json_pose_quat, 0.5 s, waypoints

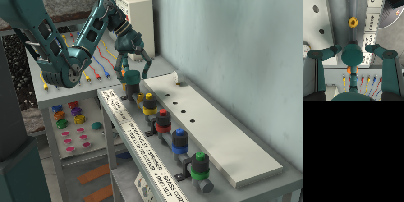R 452 -127 969, 0 0 -100, -19 98 0, 70, tips 0 -44 152, 37 21 152, -37 21 152. Base. Camera -560 -566 1468, 82 30 -48, 32 -95 -5
{"arm": {"position": [0.452, -0.127, 0.969], "rotation": [0.002, 0.097, -0.995, -0.001], "gripper": 0.070, "thumb": [0.000, -0.044, 0.152], "index": [0.037, 0.021, 0.152], "middle": [-0.037, 0.021, 0.152]}, "base": [0.000, 0.000, 0.000]}

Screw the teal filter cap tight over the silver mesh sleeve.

{"arm": {"position": [0.454, -0.129, 0.968], "rotation": [0.002, 0.099, -0.995, 0.000], "gripper": 0.069, "thumb": [0.000, -0.043, 0.152]}, "base": [0.000, 0.000, -0.001]}
